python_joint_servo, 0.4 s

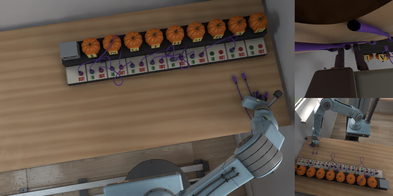R joints 56 52 -5 104 117 37 22, 441 -507 14, 65 -35 -68, 49 87 1, 22. Torso joints 531. Base. Camera 334 7 1200, 15 -3 -99, -17 -99 0
arm.servo_j([0.979, 0.904, -0.089, 1.819, 2.044, 0.643, 0.377])
arm.gripper.move(0.022)
torso.move(0.531)
base.move(0.000, 0.000, 0.000)

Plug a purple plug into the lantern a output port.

arm.servo_j([0.978, 0.908, -0.090, 1.818, 2.047, 0.645, 0.373])
arm.gripper.move(0.001)
